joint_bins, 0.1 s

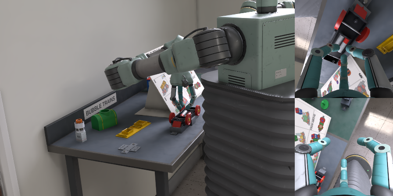R joints 101 64 -92 134 -143 106 17, 458 -301 199, 45 -8 -89, -84 -37 -40, 74, tips 0 -45 147, 39 22 147, -39 22 146. L joints 71 25 -77 123 -149 129 139, 380 70 75, 0 0 -100, -2 100 0, 20, tips 0 14 147, 18 -10 147, -17 -10 147. Torso joints 340. Base. Camera -795 970 566, 81 -51 -29, -55 -83 -7

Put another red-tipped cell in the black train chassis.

128 128 128 128 128 128 128 133 128 128 128 128 128 128 128 128 128 128 128 128 128 128 128 128 18 128 126 128 127 129 128 129 129 128 128 128 128 128
